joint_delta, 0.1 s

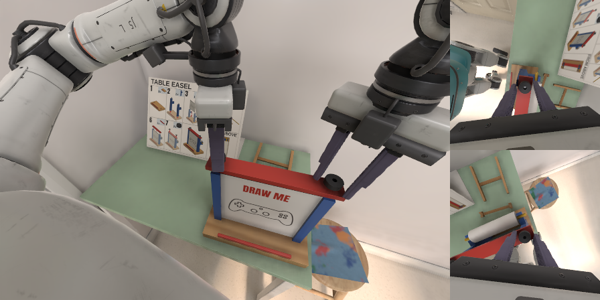R joints 127 18 -109 98 -56 81 89, 406 -46 276, 0 0 -100, -31 -95 0, 46. L joints 101 46 -74 120 -71 106 -163, 353 177 277, 0 0 -100, 87 49 0, 46. Torso joints 331. Base. Camera 141 40 543, 62 35 -70, 49 -87 0

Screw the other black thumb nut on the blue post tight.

R461511544500464530253500 L517504478501505486723500 T501 B500500500
